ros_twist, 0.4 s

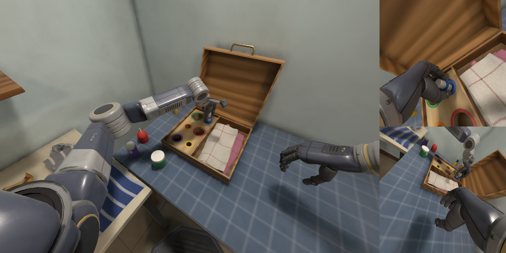R 337 -247 163, -1 0 -100, 57 82 0, 41, tips 15 19 124, 21 75 125, 4 75 125, -13 75 122, -27 78 109. L 643 21 67, 0 0 -100, -94 35 0, 27, tips 15 -24 124, 21 -66 125, 4 -65 125, -13 -60 122, -28 -62 109. Base. Head 11 46. Camera 112 15 531, 68 14 -72, 20 -98 0

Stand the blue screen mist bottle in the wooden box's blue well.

right_twist: {linear: {x: 0.000, y: 0.000, z: 0.000}, angular: {x: 0.00, y: 0.00, z: 0.00}}
right_gripper: {position: 0.041}
right_thumb: {thumb_x: 0.000, thumb_y: 0.000, thumb_z: 0.000}
right_index: {index_x: 0.000, index_y: 0.000, index_z: 0.000}
right_middle: {middle_x: 0.000, middle_y: 0.000, middle_z: 0.000}
right_ring: {ring_x: 0.000, ring_y: 0.000, ring_z: 0.000}
right_little: {little_x: 0.000, little_y: 0.000, little_z: 0.000}
left_twist: {linear: {x: 0.000, y: 0.000, z: 0.000}, angular: {x: 0.00, y: 0.00, z: 0.00}}
left_gripper: {position: 0.030}
left_thumb: {thumb_x: -0.004, thumb_y: 0.040, thumb_z: 0.007}
left_index: {index_x: 0.002, index_y: -0.029, index_z: 0.007}
left_middle: {middle_x: 0.001, middle_y: -0.015, middle_z: 0.003}
left_ring: {ring_x: 0.000, ring_y: -0.005, ring_z: 0.002}
left_little: {little_x: 0.000, little_y: -0.003, little_z: 0.000}
cmd_vel: {linear: {x: 0.000, y: 0.000}, angular: {z: 0.000}}
head: {pan: 0.00, tilt: 0.00}
